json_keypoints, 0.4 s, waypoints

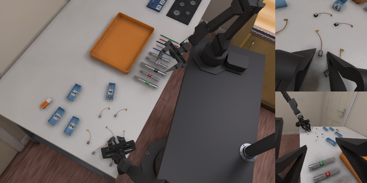R 310 -241 162, 53 81 -23, 82 -43 38, 66. L 416 137 16, 38 -57 -73, -83 -55 -1, 26. Camera 312 449 1226, 6 -44 -90, -95 -30 8
{"right": {"points": [245.9, -338.7, 189.6, 274.7, -222.6, 145.6, 345.1, -259.4, 178.4]}, "left": {"points": [369.3, 205.0, 102.6, 396.5, 123.9, 15.4, 434.6, 149.2, 15.7]}}

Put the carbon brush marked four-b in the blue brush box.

{"right": {"points": [245.8, -338.5, 189.7, 274.6, -222.5, 145.5, 345.0, -259.3, 178.3]}, "left": {"points": [369.8, 204.3, 100.7, 398.2, 124.2, 13.4, 433.7, 147.8, 13.7]}}
